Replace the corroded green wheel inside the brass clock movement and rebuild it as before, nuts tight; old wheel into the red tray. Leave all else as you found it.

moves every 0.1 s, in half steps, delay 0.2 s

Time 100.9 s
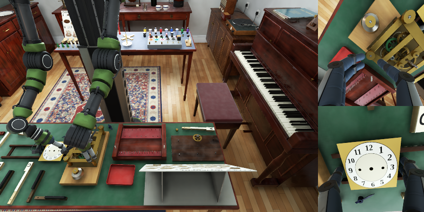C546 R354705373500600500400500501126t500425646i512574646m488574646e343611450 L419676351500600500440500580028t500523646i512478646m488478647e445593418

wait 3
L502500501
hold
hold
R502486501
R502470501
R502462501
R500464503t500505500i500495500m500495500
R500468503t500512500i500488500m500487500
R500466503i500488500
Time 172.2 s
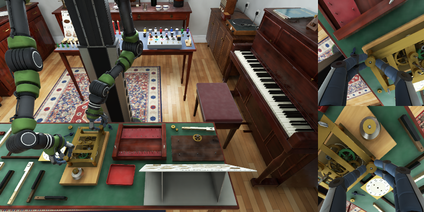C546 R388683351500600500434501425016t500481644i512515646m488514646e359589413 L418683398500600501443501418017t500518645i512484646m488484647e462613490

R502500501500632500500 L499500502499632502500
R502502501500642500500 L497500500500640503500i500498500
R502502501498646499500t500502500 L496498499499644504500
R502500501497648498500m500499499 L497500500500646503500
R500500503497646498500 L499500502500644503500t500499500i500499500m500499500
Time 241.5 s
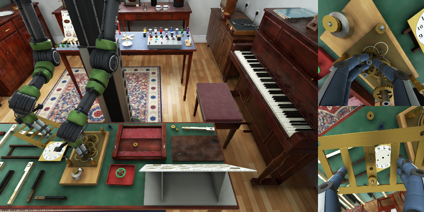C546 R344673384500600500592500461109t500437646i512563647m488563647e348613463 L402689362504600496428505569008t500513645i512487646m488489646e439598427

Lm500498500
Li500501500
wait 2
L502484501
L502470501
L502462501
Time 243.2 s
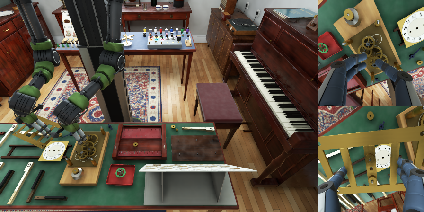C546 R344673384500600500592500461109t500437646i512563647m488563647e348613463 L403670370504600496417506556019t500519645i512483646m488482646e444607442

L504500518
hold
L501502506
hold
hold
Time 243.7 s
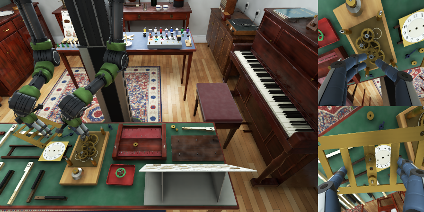C546 R344673384500600500592500461109t500437646i512563647m488563647e348613463 L403669375504600498411505546019t500519645i512483646m488482646e446610449

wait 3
L500512500
L497522500
L497524500
L497520500
L499518502
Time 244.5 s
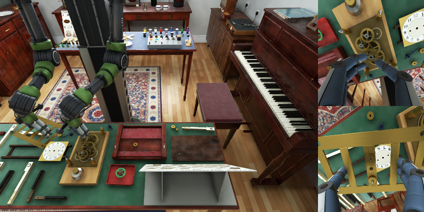C546 R344673384500600500592500461109t500437646i512563647m488563647e348613463 L403670375504600498411505546019t500519645i512483646m488482646e446610449

L502518501t500496500i500504500m500504500
L502518501i500505500m500505500
L502518501t500496500
L500514503t500496500i500505500m500505500
Lt500496500i500505500m500505500
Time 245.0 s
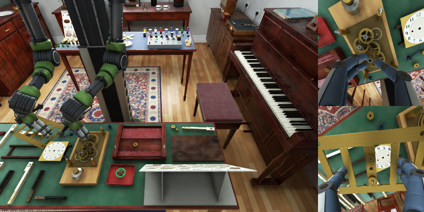C546 R344673384500600500592500461109t500437646i512563647m488563647e348613463 L403674375504600498411505546014t500516645i512485647m488485647e446610449

Lt500496500i500505500m500505500
Lt500496500i500505500m500505500
Lt500501500i500505500m500501500
Lt500498499i500502499m500502499
Rt500535501i500474502 Lt500495498i500503498m500504498
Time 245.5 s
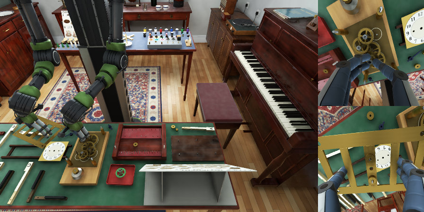C546 R344673384500600500592500461109t500437646i512563647m488563647e348613463 L402675375504600498411505546004t500512645i512491647m488490647e446609449

Li500503498
Lt500496499i500502499m500503499
hold
L502492501
L502474501
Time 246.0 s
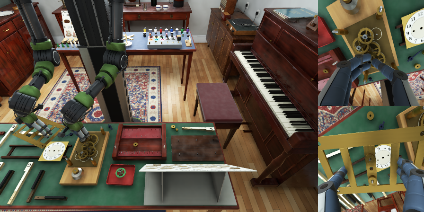C546 R344673384500600500592500461109t500437646i512564647m488563647e348613463 L402676375504600498411505546001t500511645i512492646m488492646e446609449

L502456501
L502444501
L500442503i500503499
L500444503t500495498i500504498m500503499
L500454503
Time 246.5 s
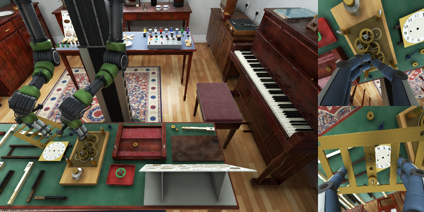C546 R344673384500600500592500461109t500437646i512564647m488563647e348613463 L403670375504600498411505546001t500511645i512492647m488492646e446610449

L502466501
L496478495500494500500
L489488485500486500500
L479496472500478500500
L468502459500468500500
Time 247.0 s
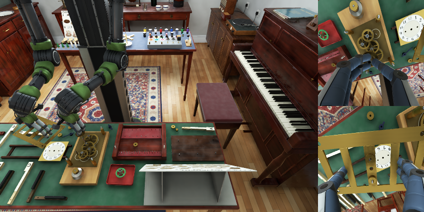C546 R344673384500600500592500461109t500437646i512564647m488563647e348613463 L403661375504600498411505546001t500510645i512492646m488493646e446610449

L464516451500462500500
L461538449498460499500
L469558457498468499500
L480568473497478500500
L491558488
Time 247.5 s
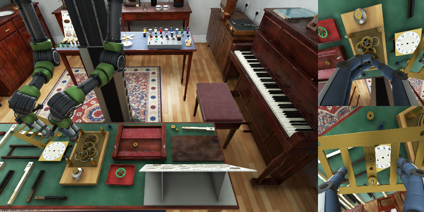C546 R344673384500600500592500461109t500437646i512564647m488563647e348613463 L397663366505600499404505526001t500510645i512492646m488493646e443607443

L497540498
L500520500499498502500
hold
L502504501
hold
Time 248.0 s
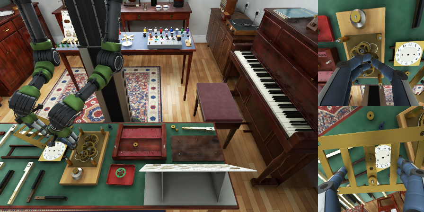C546 R344673384500600500592500461109t500437646i512564647m488563647e348613463 L394673363505600499402505517001t500510645i512492646m488493646e441606440

hold
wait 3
L498508503
L495514504
L495516504
L498514503
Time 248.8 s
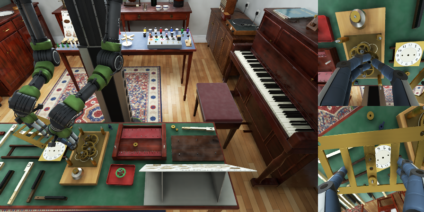C546 R344673384500600500592500461109t500437646i512564647m488563647e348613463 L394673363505600499401505516001t500510645i512492646m488493646e441606440

L500516503
L500518503
L500516503
hold
hold
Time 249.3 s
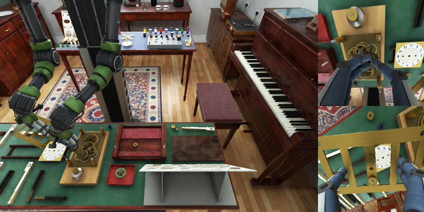C546 R344673384500600500592500461109t500437646i512564647m488563647e348613463 L393677363505600499401505516001t500510645i512492646m488493646e441605439

hold
hold
L502512501
L502524501
L500536500
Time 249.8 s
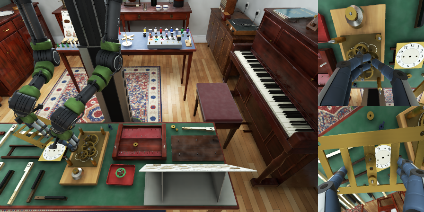C546 R344673384500600500592500461109t500437646i512564647m488563647e348613463 L393678363505600499401505516001t500510645i512492646m488493646e441605439

L502542501
L500544503
L500540503
L500528503
L502516501
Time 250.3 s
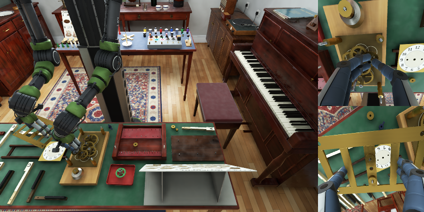C546 R344673384500600500592500461109t500437646i512564647m488563647e348613463 L393684363505600499401505516001t500510645i512492646m488493646e440604437

L502508501t500499499i500501499m500500499
Lt500504500i500496500m500494500
Lt500507500i500492500m500491500
Lt500508501i500492501m500491501
Lt500505501i500493501m500493501
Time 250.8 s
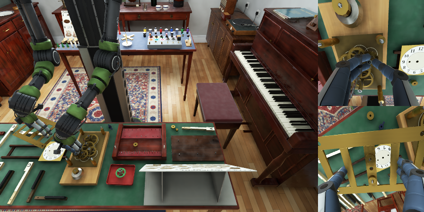C546 R344673384500600500592500461109t500437646i512564647m488563647e348613463 L393688363505600499401505516005t500512645i512490646m488490646e439603436

Li500497500m500497500
Lm500499500
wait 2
L500484503
L500470503
L500460503
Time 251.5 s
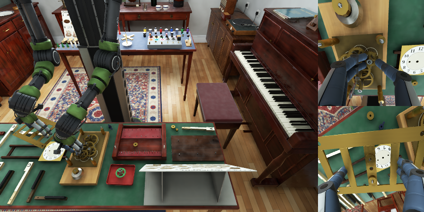C546 R344673384500600500592500461109t500437646i512564647m488563647e348613463 L393688363505600499401505516018t500518646i512483646m488483646e439603436

R503496502 L503460502t500504500i500496500m500496500
R508488503493504500500 L510450503t500505500i500495500m500495500
R513480502483510500500 L525438506500496500500
R526480502474518498500 L559436514500492500500
R537486500468526496500 L594442524499488502500
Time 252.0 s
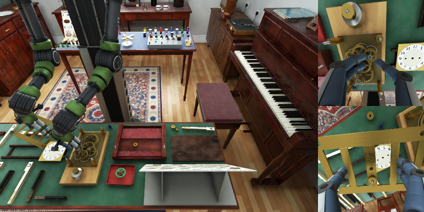C546 R344672384500600499592499460109t500437646i512564647m488563647e348613463 L393681363505600499401505516023t500521646i512480646m488480647e440605439

R546492499468532494500 L622462530500484503500
R551496498468536489500 L637480534500482503500
R552498496471538486500 L642494533500480503500
R555500496476540482500 L644500534502482501500
R558498493480542480500 L641502534502482501500
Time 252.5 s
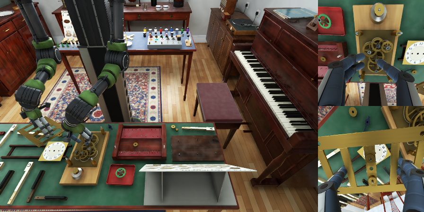C546 R351670383501598479583487446109t500437646i512564647m488563647e347614470 L411670367503600499400503508028t500523646i512478647m488478647e449610450

R559498494484542478500 L641502534502482501500
R559498494488542476500 L641504534499480502500
R561500495492542474500 L641508534499480502500
R562498493497544473500 L638522535500482500500
R563498492500544473500 L631542532502482501500
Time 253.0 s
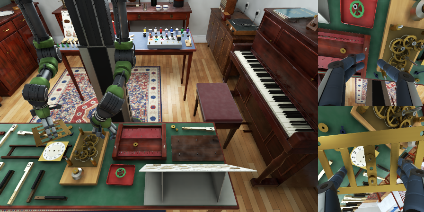C546 R362670382506593465562469428109t500437646i512563647m488563647e347614472 L439670373501600500400501495028t500523646i512478647m488478647e456613461

R563498492505544474500 L611574527502486501500
R562498491505542474500 L586598521500488500500
R563500492507542473500 L554604515
R562498491509542474500 L530596510
R563498492512542477500 L512566507
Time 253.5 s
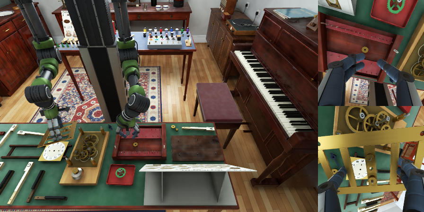C546 R375670380511592462532461414109t500437646i512563647m488563647e348614468 L463680379499600500401499484028t500523646i512478647m488478647e459613465

R562498491515542479500 L504540505
R562496491519544481500
R560498492521542485500
R557496490524540491500
R553498492528536496500
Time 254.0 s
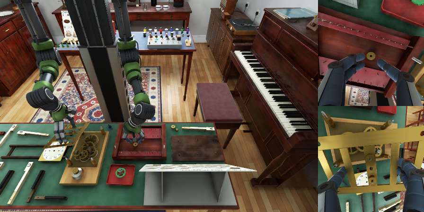C546 R388670378514593466499466406109t500437646i512563647m488563647e351613462 L467693380500600500402500482028t500523646i512478647m488478647e460613463

R549496491530534500500
R545498493530532503500
R540498492529530504500
R536502494528528509500
R526510495526520509500 L499500502
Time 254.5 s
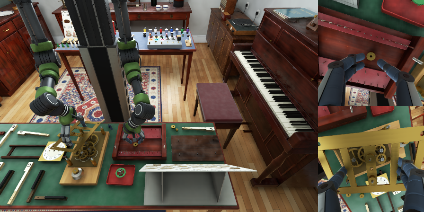C546 R399670376509598481473484405109t500437646i512563647m488563647e356610450 L467693380500600500402500482028t500523646i512478647m488478647e460613463

R518518496523514509500
R508518499517506507500
R504512501511504505500
R502506501
hold
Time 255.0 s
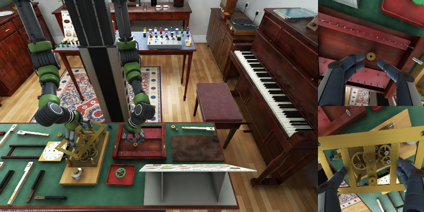C546 R404673375502600498460498408109t500437646i512563647m488563647e362605439 L467693380500600500402500482028t500523646i512478647m488478647e460613463

hold
hold
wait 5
R496498502 L497500500
hold
hold
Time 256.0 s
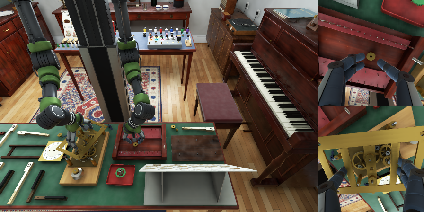C546 R404674375500600500460500408109t500437646i512564647m488563647e363604437 L467693380500600500402500482028t500523646i512478647m488478647e460613463

hold
L498502503
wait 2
R496502502500494500500
R494506501500488500500 L499500502
R494508501500486500500
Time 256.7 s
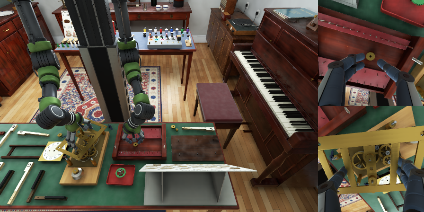C546 R404674375500600500460500408109t500437646i512564647m488563647e362604437 L467693380500600500402500482028t500523646i512478647m488478647e460613463

R494508501500488500500
R496514502500482500500
R498520503500472500500
R499524502500464500500
R499526502500462500500
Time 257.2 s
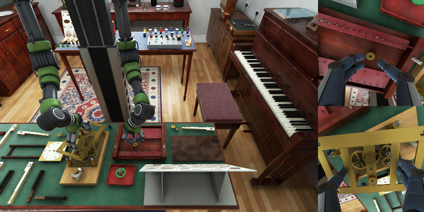C546 R403676375500600500469500405109t500437646i512564647m488563647e363604436 L467693380500600500402500482028t500523646i512478647m488478647e460613463

R500526500500460500500
R499526502500462500500
R499518502500472500500
R499512502
R499512502
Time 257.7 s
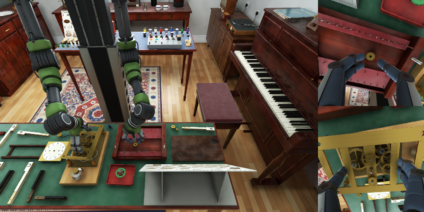C546 R403682375500600500495500400109t500437646i512564647m488563647e366601432 L467693380500600500402500482028t500523646i512478647m488478647e460613463

R499514502
R499522502
R499524502
R499520502
hold
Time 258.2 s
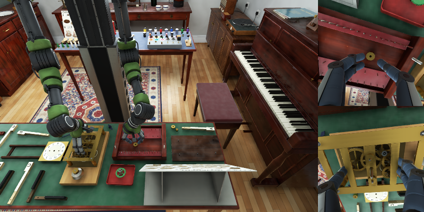C546 R403685375500600501500501400109t500437646i512564647m488563647e368599430 L467693380500600500402500482028t500523646i512478647m488478647e460613463

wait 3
R499502502t500518502i500487502m500486502
Rt500499500i500500501m500500501
Rt500498500i500501500m500501500
Rt500497500i500502500m500502500
Rt500497500i500503500m500503500
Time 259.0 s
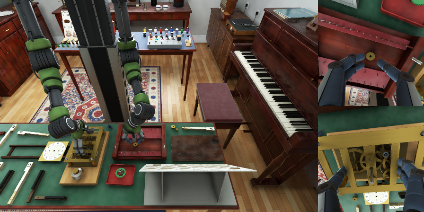C546 R403687375500600501499501400112t500436646i512565647m488565647e368598429 L467693380500600500402500482028t500523646i512478647m488478647e460613463

Rt500493500i500507500m500506500
Ri500505500m500506500
Rm500503500
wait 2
R499490502
R499472502
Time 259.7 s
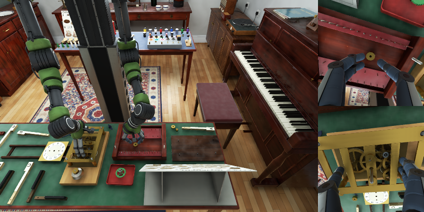C546 R403687375500600501499501400126t500427646i512572647m488572647e368598429 L467693380500600500402500482028t500523646i512478647m488478647e460613463

R499464502497502498500
R498468503494508498500
R498476503494518495500
R498476503495528496500
R499476502498536499500
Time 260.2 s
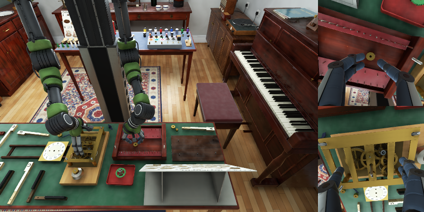C546 R403682375501600499497499400126t500427646i512572647m488572647e367601432 L467693380500600500402500482028t500523646i512478647m488478647e460613463

R499474502501540498500
R500476500503538500500
R499480502506532502500
R499484502504524501500t500508500i500492500m500492500
R498484503500514500500t500512500i500489500m500489500
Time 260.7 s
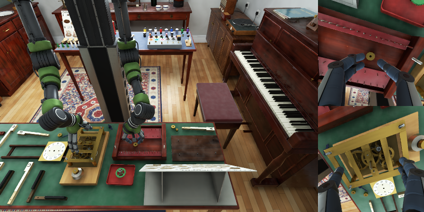C546 R403677375502600498473498404126t500427646i512572647m488572647e363604436 L467693380500600500402500482028t500523646i512478647m488478647e460613463

R495484504492506497500t500511500i500489500m500489500
R492482507488502493500t500511499i500490499m500490499
R486478509484502491500t500511499i500490499m500490499
R477478515484504491500t500511500i500490500m500490500
R466480520484506491500t500512500i500488500m500488500
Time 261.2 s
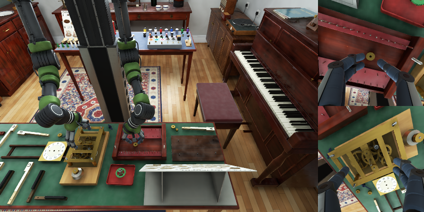C546 R402674375503600495465496406098t500442646i512557647m488557647e361605439 L467693380500600500402500482028t500523646i512478647m488478647e460613463

R457486525483508493500t500513500i500488500m500488500
R446492530485510494500t500512500i500488500m500488500
R438498534489512495500t500512500i500488500m500488500
R431500536491512496500t500512500i500488500m500488500
R429502539492514497500t500512500i500488500m500488500
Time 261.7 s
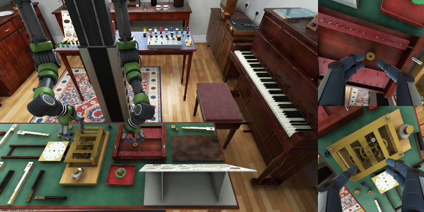C546 R395670379508598484460488409064t500460645i512541647m488541647e355611452 L467693380500600500402500482028t500523646i512478647m488478647e460613463

R426502540494514498500t500512500i500488500m500488500
R426502540494514498500t500503499i500497499m500497499
R426502540496514499500t500513497i500490498m500490498
R426502540496514502500t500501500i500498500m500498500
R426506540496514502500t500511497i500491498m500491498
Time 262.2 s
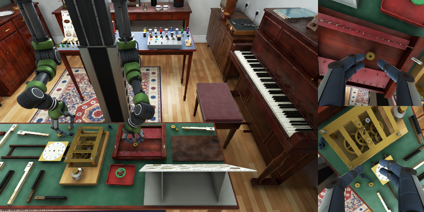C546 R380670386509597479452485414036t500474645i512527646m488527646e348614465 L467693380500600500402500482028t500523646i512478647m488478647e460613463

R426508540499514502500t500497502i500499501m500499501
R429514539499514502500t500506499i500495499m500495499
R430520538500514503500t500495502i500502501m500502501
R434530536502512504500
R435538534505512504500
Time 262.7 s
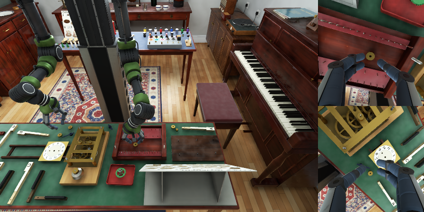C546 R366671393506597476444484419022t500481644i512520646m488520646e346614477 L467693380500600500402500482028t500523646i512478647m488478647e460613463

R441548529508510503500
R448558526512510504500
R457566521516508505500
R468572516520506503500
R477576511523504502500
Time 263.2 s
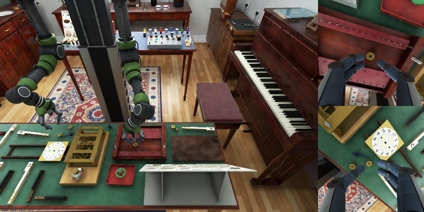C546 R354680399502598481438486423028t500477645i512522646m488522646e346614482 L467693380500600500402500482028t500523646i512478647m488478647e460613463

R485578507523504502500
R492570504522502501500
R496556502517502500500
R499538502512500501500
R499522502
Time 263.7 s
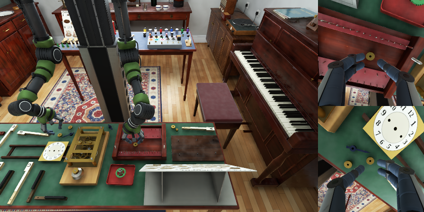C546 R350694401501600496436497423028t500477645i512522646m488522646e345614473 L467693380500600500402500482028t500523646i512478647m488478647e460613463

hold
R500506503
hold
hold
hold
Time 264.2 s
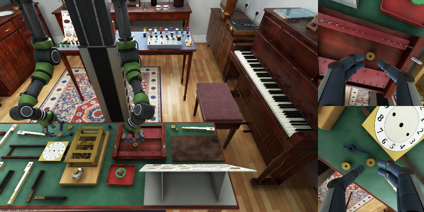C546 R349698401500600500436500423028t500477645i512522646m488522646e345614469 L467693380500600500402500482028t500523646i512478647m488478647e460613463

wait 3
R502514501 L500514500
R503528502t500504500i500497500m500497500 L501528498t500495500i500504500m500504500
R503542502t500505500i500496500m500496500 L501542498t500494500i500505500m500505500
R502546501t500505500 L501546498t500494500
R499534502t500505500i500496500m500496500 L502536501t500494500i500505500m500505500
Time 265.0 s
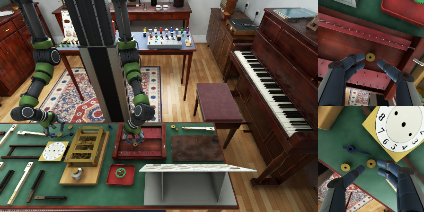C546 R350700401500600500436500423026t500478646i512521646m488521646e345614468 L467695380500600500402500483024t500521646i512479647m488479647e460613462

R499520502t500505500i500496500m500496500 Lt500494500i500505500m500505500
Rt500499500i500496500m500496500 Lt500499500i500502500m500501500
Rt500501499i500501500m500500501 Lt500496498i500502499m500502499
Rt500505498i500498499m500498499 Lt500492496i500504498m500505498
Rt500509497i500497499m500497499 Lt500489495i500506497m500507497
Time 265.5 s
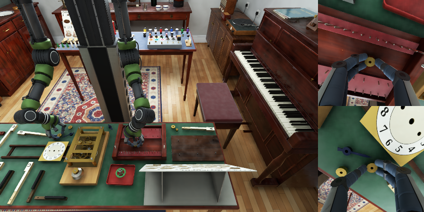C546 R350705401500600500436500423018t500482646i512517646m488517647e345614466 L467700380500600500402500482017t500517647i512484647m488483647e461613460

Rt500510497i500495498m500494498 Lt500491496i500506498
Rt500508497i500494498m500494498
Lt500493498i500505499m500506498
Rm500493497 Lt500495499i500504499m500505499
Rt500507498
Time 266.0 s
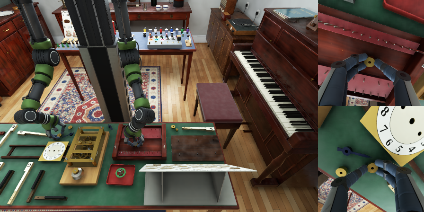C546 R350705401500600500436500423015t500485645i512517646m488517647e345614466 L467700380500600500402500482015t500515645i512484646m488483646e461613460

Lt500494498
R502504501
hold
hold
hold
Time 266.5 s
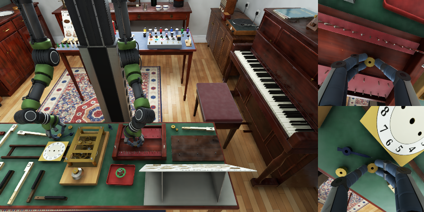C546 R350705401500600500436500423015t500485645i512517646m488517646e345614465 L467700380500600500402500482015t500516645i512484646m488483647e461613460

R502496501 L499496502
R502490501 L499490502
R500484503 L500484500
R499478502 L500478500
R500462500 L499460502
R504442495498500499500 L498438503500498500500
